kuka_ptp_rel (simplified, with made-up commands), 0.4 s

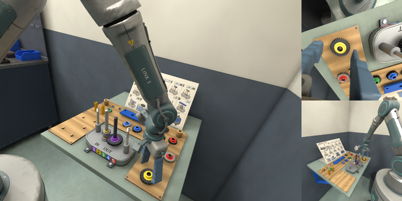R joints 62 31 117 9 34 -15, 269 -409 50, 7 6 -100, 82 57 9, 73. Torso joints 198. Base. Camera -104 -390 503, 89 0 -45, 8 -98 16

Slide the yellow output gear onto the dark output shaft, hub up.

PTP_REL {A1 0.13, A2 0.44, A3 -0.10, A4 0.10, A5 -0.33, A6 -0.24}
